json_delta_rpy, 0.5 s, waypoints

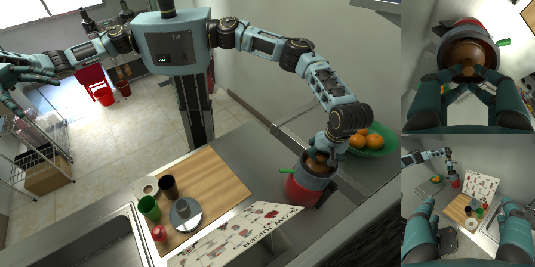R 527 -272 556, 17 88 -45, 97 -23 -10, 112, tips 19 -66 131, 19 66 131, -19 66 131, -19 -66 131. L 454 568 245, -21 6 -98, -23 -97 -1, 16, tips 19 16 131, 19 -16 131, -19 -6 127, -19 6 127. Base. Camera 894 287 825, -65 -19 -73, -15 98 -12

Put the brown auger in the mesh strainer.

{"right": {"position": {"x": -0.3, "y": -0.1, "z": 0.1}, "rotation": {"roll": 0.0, "pitch": -0.1, "yaw": 0.0}}, "left": {"position": {"x": -0.1, "y": 0.1, "z": -1.6}, "rotation": {"roll": 0.0, "pitch": -0.1, "yaw": 0.0}, "grip": 0.13, "thumb": {"thumb_x": 0.0, "thumb_y": 0.6, "thumb_z": 0.0}, "index": {"index_x": 0.0, "index_y": -1.0, "index_z": -0.5}, "middle": {"middle_x": 0.0, "middle_y": -1.5, "middle_z": 0.0}, "ring": {"ring_x": 0.0, "ring_y": 0.5, "ring_z": 0.0}}, "base": {"forward": 0.0, "left": 0.1, "turn_left": 0.0}}
